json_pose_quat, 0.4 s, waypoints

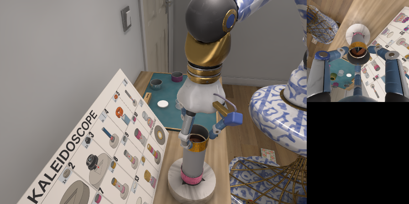R 273 505 1031, 0 0 -100, 88 48 0, 54, tips 0 -34 146, 31 18 146, -30 17 146. Base. Camera 158 806 1364, 49 -63 -61, -81 -58 -5
{"arm": {"position": [0.273, 0.505, 1.031], "rotation": [0.001, -0.509, -0.861, -0.002], "gripper": 0.054, "thumb": [0.000, -0.034, 0.146], "index": [0.031, 0.018, 0.146], "middle": [-0.030, 0.017, 0.146]}, "base": [0.000, 0.000, 0.000]}

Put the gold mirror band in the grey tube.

{"arm": {"position": [0.274, 0.505, 0.979], "rotation": [0.002, -0.509, -0.861, -0.003], "gripper": 0.039, "thumb": [0.000, -0.022, 0.142], "index": [0.016, 0.009, 0.141], "middle": [-0.015, 0.009, 0.141]}}
